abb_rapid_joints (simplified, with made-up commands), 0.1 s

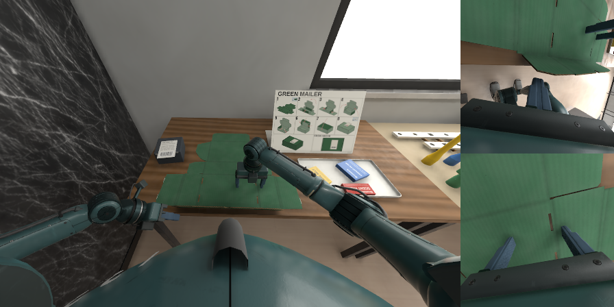R joints 44 16 -56 83 44 -97 51, 472 -81 15, 0 0 -100, -2 -100 0, 90. L joints 6 68 -41 124 73 -43 30, 326 189 37, 20 -58 -79, -17 -81 56, 0. Torso joints 413. Base. Head 0 45. Camera 108 0 564, 71 0 -71, 0 -100 0
T_ROB_R: MoveAbsJ [43.7,16.2,-55.9,82.6,43.7,-97.2,50.7], v10, fine, tool0;
T_ROB_R: g_MoveTo 90.2;
T_ROB_L: MoveAbsJ [5.8,68.0,-40.8,123.5,73.0,-42.8,30.4], v10, fine, tool0;
T_ROB_L: g_MoveTo 0.0;
Set_torso [413.3];
Set_base [0.0,0.0,0.0];
Set_head [0.0,45.1];

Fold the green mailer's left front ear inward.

T_ROB_R: MoveAbsJ [42.9,16.3,-56.4,81.4,43.7,-95.7,49.3], v80, fine, tool0;
T_ROB_R: g_MoveTo 90.3;
T_ROB_L: MoveAbsJ [6.3,67.6,-40.9,123.2,73.0,-43.3,30.5], v20, fine, tool0;
Set_torso [412.5];
Set_base [-0.2,0.0,0.0];
Set_head [0.1,45.0];
